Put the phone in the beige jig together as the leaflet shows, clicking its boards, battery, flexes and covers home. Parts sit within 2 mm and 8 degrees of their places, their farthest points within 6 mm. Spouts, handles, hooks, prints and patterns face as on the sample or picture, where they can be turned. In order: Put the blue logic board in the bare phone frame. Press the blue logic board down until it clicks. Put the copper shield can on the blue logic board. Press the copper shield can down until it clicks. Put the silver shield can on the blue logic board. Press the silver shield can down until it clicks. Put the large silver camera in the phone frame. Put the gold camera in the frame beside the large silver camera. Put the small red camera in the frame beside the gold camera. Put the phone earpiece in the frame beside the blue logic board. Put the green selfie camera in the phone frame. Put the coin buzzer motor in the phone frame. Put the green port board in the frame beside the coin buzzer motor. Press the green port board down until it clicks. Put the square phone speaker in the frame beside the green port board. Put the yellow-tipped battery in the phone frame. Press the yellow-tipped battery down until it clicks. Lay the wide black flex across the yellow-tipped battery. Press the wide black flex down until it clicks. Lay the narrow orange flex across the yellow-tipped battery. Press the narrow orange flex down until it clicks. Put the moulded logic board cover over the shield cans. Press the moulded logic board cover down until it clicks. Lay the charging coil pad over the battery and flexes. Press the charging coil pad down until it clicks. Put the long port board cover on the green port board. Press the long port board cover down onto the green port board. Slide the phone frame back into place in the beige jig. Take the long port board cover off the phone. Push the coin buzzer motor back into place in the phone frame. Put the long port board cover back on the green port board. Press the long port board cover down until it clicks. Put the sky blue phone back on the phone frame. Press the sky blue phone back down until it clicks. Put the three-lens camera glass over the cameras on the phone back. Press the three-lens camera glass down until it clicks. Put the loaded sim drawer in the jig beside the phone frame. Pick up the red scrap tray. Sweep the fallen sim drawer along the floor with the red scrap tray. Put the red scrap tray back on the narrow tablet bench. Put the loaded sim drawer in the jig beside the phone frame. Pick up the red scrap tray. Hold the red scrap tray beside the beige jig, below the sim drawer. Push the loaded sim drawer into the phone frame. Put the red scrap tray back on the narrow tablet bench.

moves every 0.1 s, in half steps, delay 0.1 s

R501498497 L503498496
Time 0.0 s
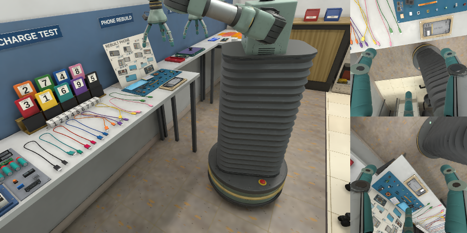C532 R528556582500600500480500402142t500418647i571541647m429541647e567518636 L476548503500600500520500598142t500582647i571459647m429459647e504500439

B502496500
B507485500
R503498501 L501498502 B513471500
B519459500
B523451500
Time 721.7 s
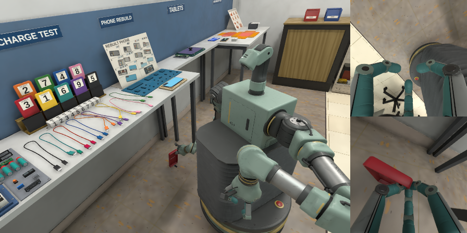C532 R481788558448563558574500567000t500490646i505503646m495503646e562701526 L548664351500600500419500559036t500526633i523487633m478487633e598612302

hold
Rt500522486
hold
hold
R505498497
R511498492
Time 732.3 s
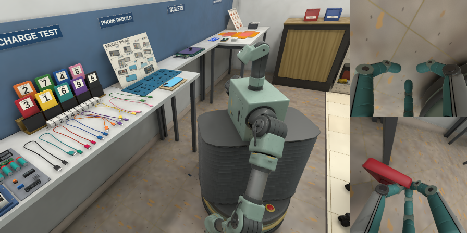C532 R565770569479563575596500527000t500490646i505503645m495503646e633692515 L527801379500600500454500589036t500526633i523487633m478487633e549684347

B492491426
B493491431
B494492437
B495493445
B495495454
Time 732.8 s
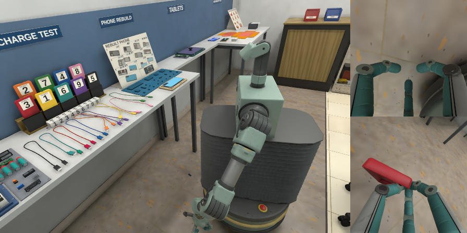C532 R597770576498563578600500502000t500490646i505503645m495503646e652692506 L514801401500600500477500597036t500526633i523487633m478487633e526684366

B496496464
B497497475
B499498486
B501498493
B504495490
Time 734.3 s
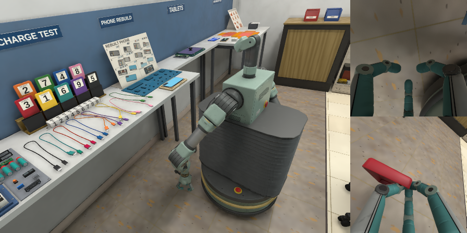C532 R653770591536563569588500453000t500490646i505503645m495503646e666692505 L495801479500600500527500596036t500526633i523487633m478487633e489684440

B522469432
B520473440
B517477448
B513482459
B509487472
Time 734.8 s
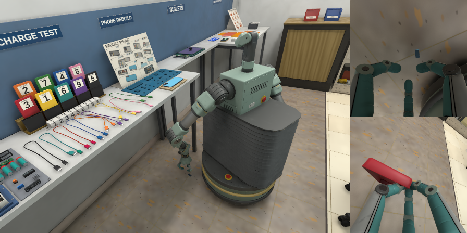C532 R677770594551563559576500435000t500490646i505503645m495503646e671692506 L498801519500600500548500588036t500526633i523487633m478487633e483684486

B505493485
hold
hold
hold
hold
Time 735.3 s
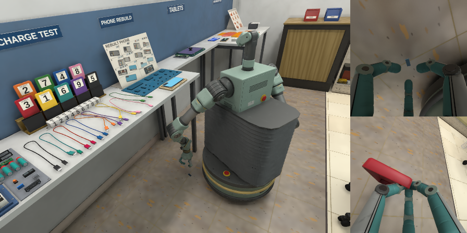C532 R685770593555563555571500429000t500490646i505503645m495503646e672692507 L501801531500600500554500584036t500526633i523487633m478487633e484684497

hold
B501500500
B509500500
B522500500
B531500500
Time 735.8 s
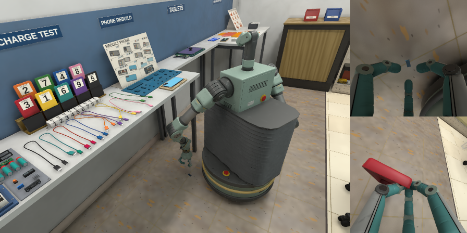C532 R685770594555563556571501429000t500490646i505503645m495503646e671692508 L500801532500600500554500584036t500526633i523487633m478487633e483684498

B528500500
B515500500
hold
hold
hold
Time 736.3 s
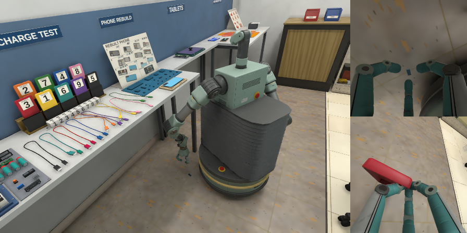C532 R679770603555563555571500429000t500490646i505503645m495503646e666692517 L495801541500600500554500584036t500526633i523487633m478487633e478684507

hold
hold
hold
hold
L502502495500490500500t500499499i499501499m501501499
L504508491500480500500t500497498i496502498m504502498
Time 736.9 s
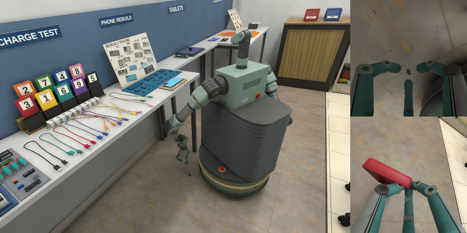C532 R679770603555563555571500429000t500490646i505503645m495503646e666692516 L495801541500600500554500584036t500526633i523487633m478487633e478684506

L507516484500468500500t500497500i497502500m503502500
L509518484500462500500t500499500i498501500m501501500
L510520481500458500500t500497499i496502498m503502498
L510520481501458502500t500501500i499500500m501500500
L510522481501458502500t500499499i497502499m503502499
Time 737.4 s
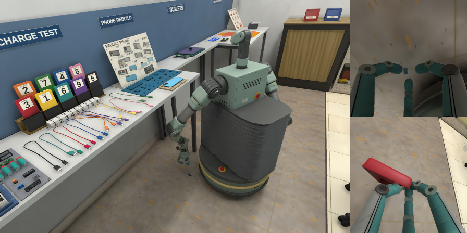C532 R679770603555563555571500429000t500490646i505503645m495503646e666692516 L497805538501600500532500595029t500523632i519489632m481489631e482687503

L510522481501456502500t500500501i500500501m499500501
L510520481500456500500t500497499i497502499m502501499
L510520481500456500500t500500501i500500501m500500501
L510520481500458500500t500500501i502499501m499499502
L510522481500458500500
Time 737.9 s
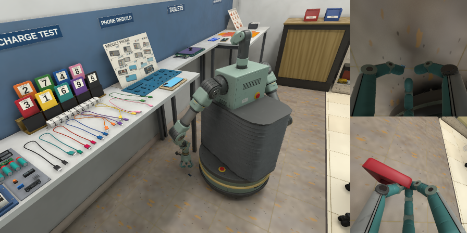C532 R679770603555563555571500429000t500490646i505503645m495503646e666692516 L499810533500600500497500600024t500521631i516491631m482490631e488692498

L509522479500458500500m499499501
L510520481501456502500
L509520479501456502500
L507520480500458500500
L508522482500458500500
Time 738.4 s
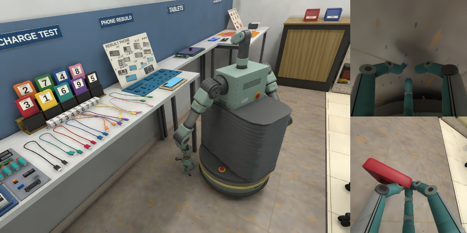C532 R679770603555563555571500429000t500490646i505503645m495503646e666692516 L501816529500600500462500593028t500522633i519489632m481489633e495696494

L508520482500460500500
L509518484500464500500
L505512488501472502500
L505506493
L504500498500494500500
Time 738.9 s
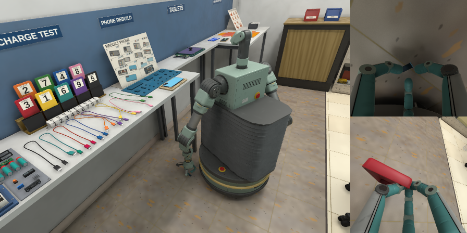C532 R679770603555563555571500429000t500490646i505503645m495503646e666692516 L503821525500600500436500577028t500522633i519489632m481489633e502699493

L500498500
hold
hold
hold
L500500500
L500506500
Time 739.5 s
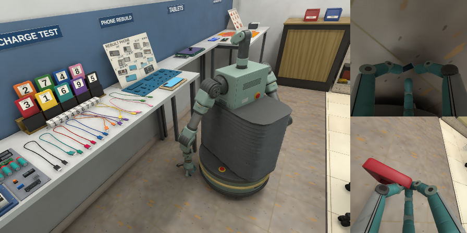C532 R679770603555563555571500429000t500490646i505503645m495503646e666692516 L503821524500600500434500575028t500522633i519489632m481489633e502700493

L500510500
L500512500
L501510502
L501510502
L500510500
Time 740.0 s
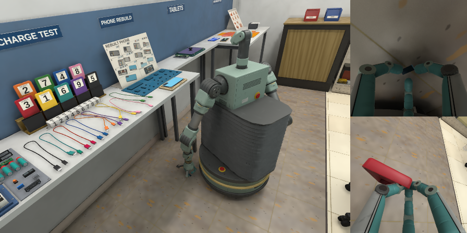C532 R679770603555563555571500429000t500490646i505503645m495503646e666692516 L503824525500600500434500575028t500522633i519489632m481489633e504701495

L500510500
L501508502
hold
L499502498
hold
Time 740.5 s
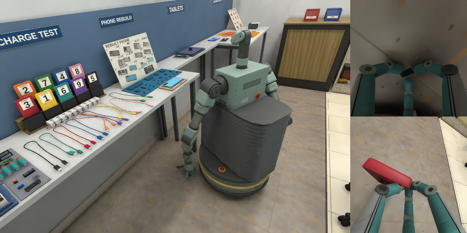C532 R679770603555563555571500429000t500490646i505503645m495503646e666692516 L503826525500600500434500575028t500522633i519489632m481489633e507702498

L500502500
hold
hold
L500500500
L500502500
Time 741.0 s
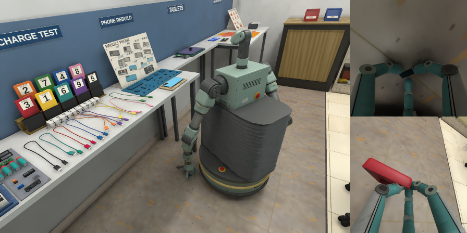C532 R679770603555563555571500429000t500490646i505503645m495503646e666692516 L503826525500600500434500575028t500522633i519489632m481489633e507702499

hold
L500498500
hold
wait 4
L501500502t500498500i499501500m501501500
L502500504499500503500t500495500i492505500m504503500
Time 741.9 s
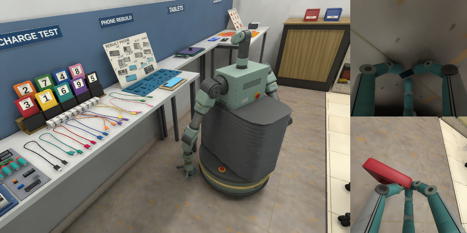C532 R679770603555563555571500429000t500490646i505503645m495503646e666692516 L503827525500600500434500575028t500522632i519489632m481489632e507703499

Li496502500
Lt500496500i496502500m504503500
Lt500496500i496502500m504503500
Lm504503500
Lt500496500i500499500m500500501
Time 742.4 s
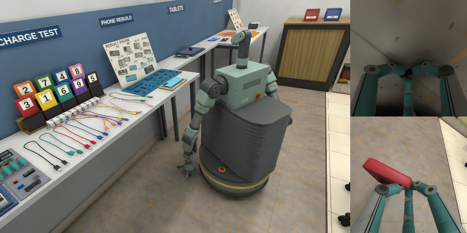C532 R679770603555563555571500429000t500490646i505503645m495503646e666692516 L503827525499600500434500575017t500516632i514492632m485491632e508703499

Lt500500499i498501499m501501499
Lt500498498i496502497m504503497
Li495503497
hold
hold
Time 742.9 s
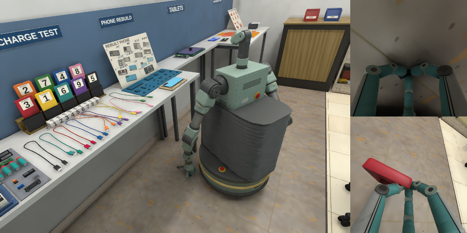C532 R679770603555563555571500429000t500490646i505503645m495503646e666692516 L503827525499600500434500575012t500514631i512493632m487493632e508703499

L500496500i496502498
L500492500
L500484500
L500474500
L502466499
L500464500
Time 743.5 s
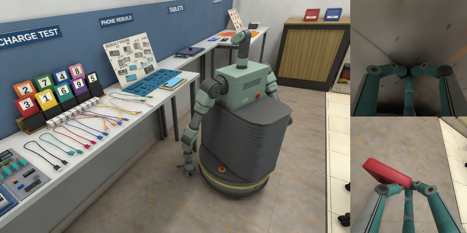C532 R679770603555563555571500429000t500490646i505503645m495503646e666692516 L503825525499600500434500575012t500514632i512494632m487494632e506702497

L501474502
hold
hold
hold
L500498500
hold
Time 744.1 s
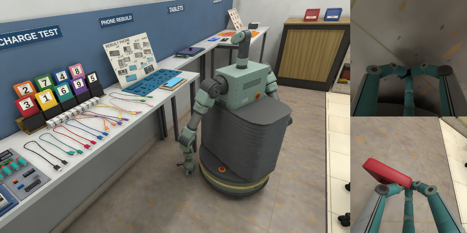C532 R679770603555563555571500429000t500490646i505503645m495503646e666692516 L503820525499600500434500575012t500514632i512494632m487494632e502699492

B498499504
Lt500498499m505501498 B494494514
B487488529
B481481544
B475476557
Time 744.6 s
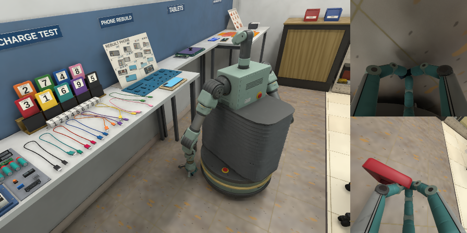C532 R679770606552563558575500434000t500490646i505503645m495503646e670692518 L508820519499600500430500571012t500514632i512494632m487493632e507699487

B472472566
B470469571
B469468573
B470469571
B473472566
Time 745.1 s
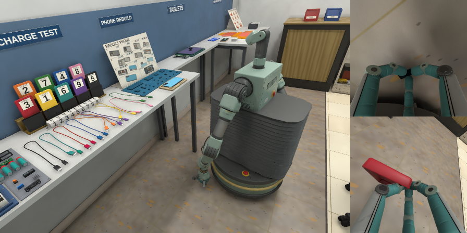C532 R678770621535563569589500454000t500490646i505503645m495503646e689692533 L534820493499600499414500552012t500514632i512494632m487493632e538699464

B477477556
B481482544
B487488530
B494494514
hold
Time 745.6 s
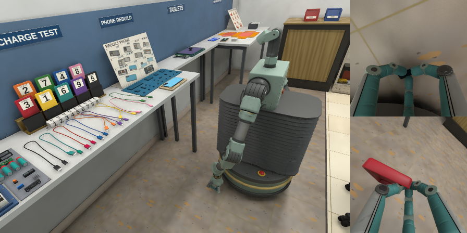C532 R674770630523563574595500470000t500490646i505503645m495503646e702692547 L553820481499600499407499537012t500514632i512494632m487493632e567699451

hold
hold
hold
hold
R500496500 L500496500
R500490500e500492500 L500490500e500492500
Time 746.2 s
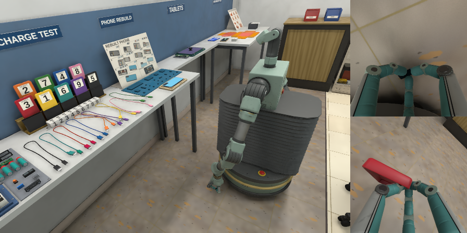C532 R674770630523563574595500470000t500490646i505503645m495503646e702692548 L553820481499600499407500537012t500514632i512494632m487493632e567699451

R500482500e500482500 L500480500m505500498e500482500
R500472500e500474500 L500472500e501474502
R500466500e500466500 L500466500e501466502
R500458500e500460500 L500458500e500460500
R502450499e502454499 L500450500e500452496
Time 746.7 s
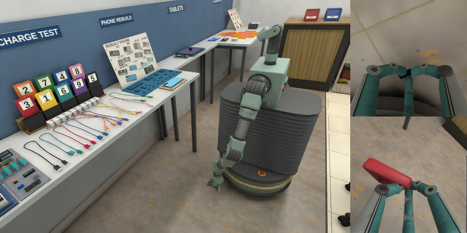C532 R674766630523563574595500470000t500490646i505503645m495503646e702688548 L553816481499600499407500537012t500514632i512494632m487493632e567695450

R500442500e504450498 L500442500e497448490
R500440500e504450498 L500440500e499448489
R500446500e502450499 L500446500m504501498e499450494
R503452501e500452500 L501450497e500452500
R503450501e500452500 L500450500e500450500
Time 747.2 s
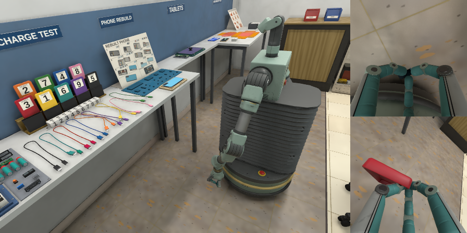C532 R674753630523563574595500470000t500490646i505503645m495503646e703677547 L553803481499600499407500537012t500514632i512494632m487493632e567683449

R500452500e498452501 L500450500e501452502
R500450500e500452500 L500450500e501452502
R500450500e500452500 L500450500e500450500
R500450500e500452500 L500450500e498452501
R500452500e500452500 L500452500e499452503
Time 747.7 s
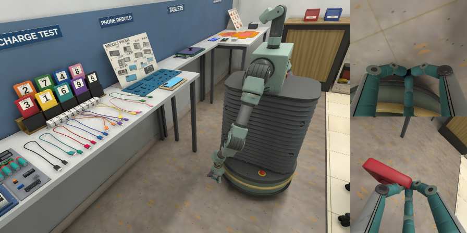C532 R674741631523563574595500470000t500490646i505503645m495503646e703665547 L553790481499600499407500537012t500514632i512494632m487493632e567672449

R502450499e500452500 L500450500e500452500
R500450500e500452500 L500450500e500452500
R500452500e500452500 L500450500e500452500
R500454500e498454501 L502452499e501454502
R500450500e500452500 L501450502e500452500
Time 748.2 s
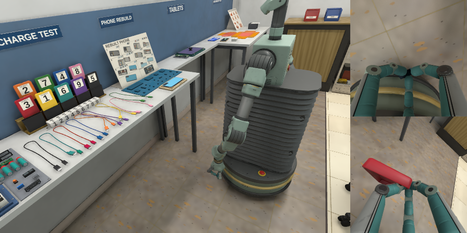C532 R674730630523563574595500470000t500490646i505503645m495503646e703654547 L553779481499600499407500537012t500514632i512494632m487493632e567661449

R500450500e500452500 L500450500e500452500
R502452499e500452500 L500450500e501452502
R502450499e500452500 L500450500e500452500
R500450500e500452500 L502452499e500452500
R500452500e500454500 L502454499e501454502
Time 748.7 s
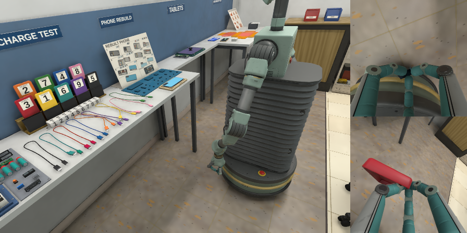C532 R674718630523563574595500470000t500490646i505503645m495503646e703643547 L553768481499600499407500537012t500514632i512494632m487493632e567649449

R502454499e500454500 L500452500e500454500
R501454502e498454501 L501452502e501454502
R501450502e500452500 L500448500e499452498
R500450500e500452500 L500450500e500452500
R502452499e499452498 L500452500e500452500
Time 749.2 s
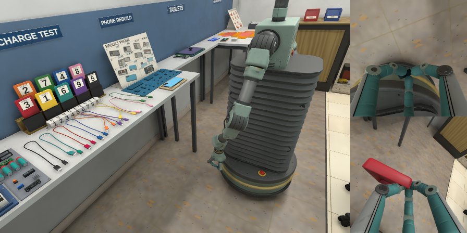C532 R674707631523563574595500470000t500490646i505503645m495503646e702632547 L553757481499600499407500537012t500514632i512494632m487493632e567638449

R502452499e499452498 L500452500e500454500
R502454499e500454500 L500454500e501454502
R500452500e500454500 L500452500e500454500
R500452500e500454500 L502452499e500454500
R500452500e500454500 L502450499e500452500
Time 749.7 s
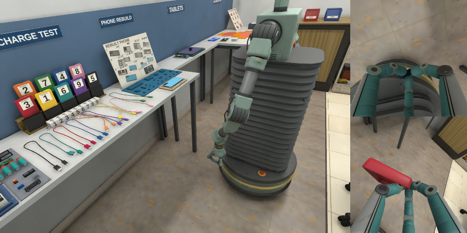C532 R674696630523563574595500470000t500490646i505503645m495503646e703621547 L553746481499600499407500537012t500514632i512494632m487493632e567628449

R500454500e498452501 L502452499e501454502
R500458500e496454502 L500456500e502456508
R501464502e495458503 L500464500e503460514
R500472500e496468502 L500472500e502470512
R502480499e498480501 L501482502m505501497e501480506
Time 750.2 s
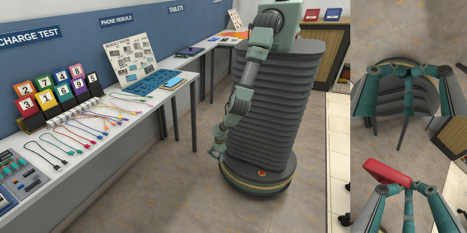C532 R674687631523563574595500470000t500490646i505503645m495503646e702610548 L553737481499600499407500537012t500514632i512494632m487493632e567617450

L501490502
L500494500
hold
hold
Li495501498
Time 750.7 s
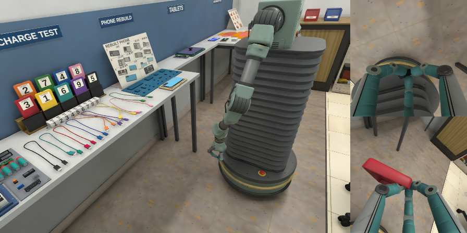C532 R674686630523563574595500470000t500490646i505503645m495503646e702608548 L553735481499600499407500537012t500514632i512494632m487493632e567615451

hold
hold
Re518496524
Re534490554
Re544488576
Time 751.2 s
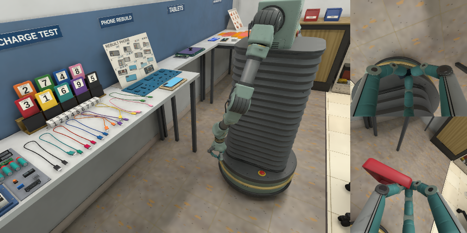C532 R674685630523563574595500470000t500490646i505503645m495503646e703607549 L553735481499600499407500537012t500514632i512494632m487493632e567615451

R501498502e541486583
Re534488586
Re528488588
Re520488587
Re513488586
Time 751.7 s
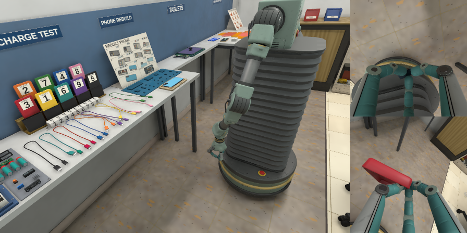C532 R674685631523562575595500470000t500490646i505503645m495503646e711604568 L553735481499600499407500537012t500514632i512494632m487493632e567614451

Re506488586
R502498499e499488585 Li495501497
Re495490583
R496496500494500501500 L495492503500502500500
R488496502489502504500e499490544 L488484507502506499500
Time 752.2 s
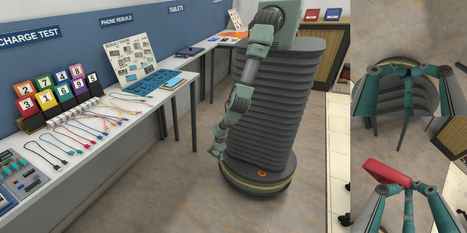C532 R674685631523563574595500470000t500490646i505503645m495503646e712602588 L553735481499600499407500537012t500514632i512494632m487493632e567614451

R477494504481502506500 L477472513502510499500
R471494505475502509500 L470464516502514499500
R464494509469504510500 L463456520500516500500
R457492510466506512500 L460450522500518500500
R454490512466508512500 L458446523500520500500
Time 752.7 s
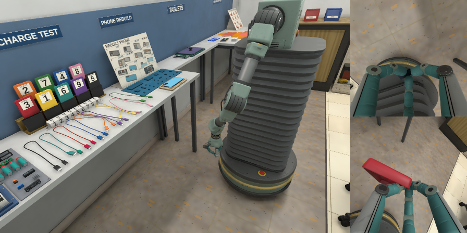C532 R668685631521577561595500468000t500490646i505503645m495503646e712599597 L547728484500600500411500546012t500514632i512494632m487493632e562611448

R455488509467510511500 L461444524500522500500
R456488508470510512500 L462442523500522500500
R457486510473512513500 L464440522500522500500
R457486510474512512500e480492543 L466440521500520500500
R457484510479514512500e477496538 L467438523500520500500
